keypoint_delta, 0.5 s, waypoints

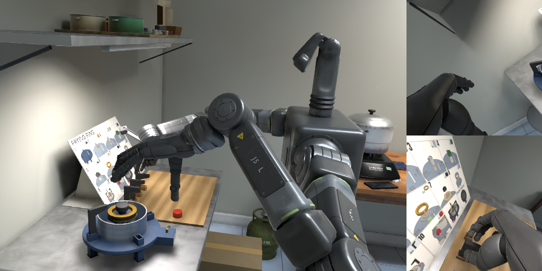R -230 517 1256, -33 94 10, 16 -5 99, 23, tips 15 28 125, 24 66 126, 6 66 125, -10 40 66, -21 39 60. L -95 287 622, -29 95 5, 94 30 -15, 96, tips 15 12 123, 21 -106 124, 4 -106 125, -13 -107 122, -28 -104 102. Base. Camera 1510, 2 28 96, 100 -5 0

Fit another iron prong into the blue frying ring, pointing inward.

R502510510499500496501500504t500500500i500501500m500500500r500500500l500500500 L500500500500500499500500499 B500500500
